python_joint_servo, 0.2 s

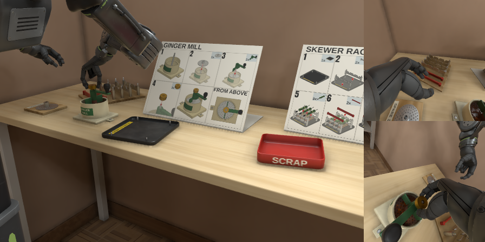R joints 48 17 -56 77 74 -70 -50, 515 10 126, 0 0 -100, -2 100 0, 28, tips 9 19 104, 21 59 106, 6 59 105, -9 36 47, -18 35 43. L joints 51 56 -66 93 71 -27 54, 593 198 192, 7 -67 -74, -99 -11 0, 33, tips 12 -16 104, 20 -62 106, 5 -62 105, -8 -34 56, -17 -33 50. Torso joints 906. Base. Camera -611 -636 417, 91 25 -33, 25 -97 -3
right.servo_j([0.834, 0.298, -0.973, 1.336, 1.293, -1.229, -0.870])
right.gripper.move(0.028)
right.move_thumb(0.009, 0.019, 0.104)
right.move_index(0.021, 0.059, 0.106)
right.move_middle(0.006, 0.059, 0.105)
right.move_ring(-0.009, 0.036, 0.047)
right.move_little(-0.018, 0.035, 0.043)
left.servo_j([0.882, 0.978, -1.156, 1.619, 1.237, -0.480, 0.935])
left.gripper.move(0.033)
left.move_thumb(0.012, -0.016, 0.104)
left.move_index(0.020, -0.062, 0.106)
left.move_middle(0.005, -0.062, 0.105)
left.move_ring(-0.008, -0.034, 0.056)
left.move_little(-0.017, -0.033, 0.050)
torso.move(0.906)
base.move(0.000, 0.000, 0.000)

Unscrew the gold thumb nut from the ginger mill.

right.servo_j([0.834, 0.299, -0.973, 1.337, 1.293, -1.228, -0.869])
right.gripper.move(0.037)
right.move_thumb(0.011, 0.014, 0.104)
right.move_index(0.020, 0.063, 0.106)
right.move_middle(0.006, 0.064, 0.105)
right.move_ring(-0.009, 0.035, 0.052)
right.move_little(-0.018, 0.034, 0.047)
left.servo_j([0.882, 0.978, -1.156, 1.620, 1.236, -0.480, 0.936])
left.gripper.move(0.034)
left.move_middle(0.005, -0.063, 0.105)
left.move_little(-0.018, -0.033, 0.049)
